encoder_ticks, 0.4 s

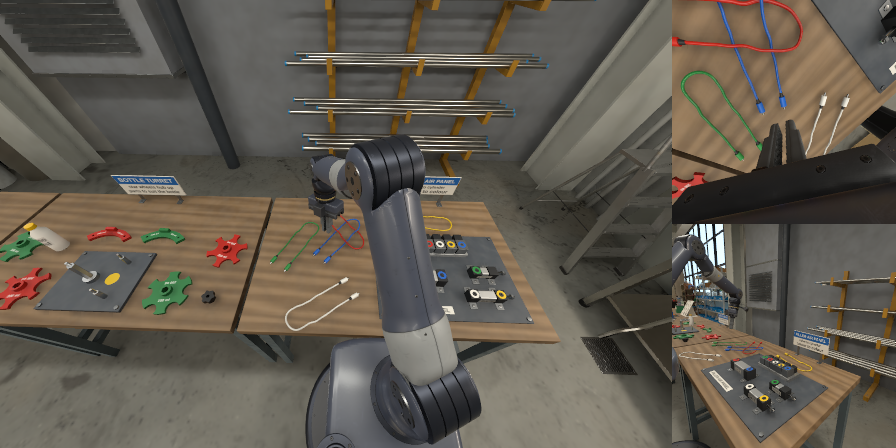R joints -25 49 68 4 74 -125, 504 223 163, -21 -3 -98, -51 -85 13, 8. Torso joints 546. Base. Head 4 50. Camera 18 160 767, 64 4 -77, 7 -100 0
1763,2605,2825,2090,2892,628,8,546,0,0,2048,2092,2616

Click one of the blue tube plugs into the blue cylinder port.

1845,2703,2871,2302,2827,449,32,546,0,0,2048,2092,2616
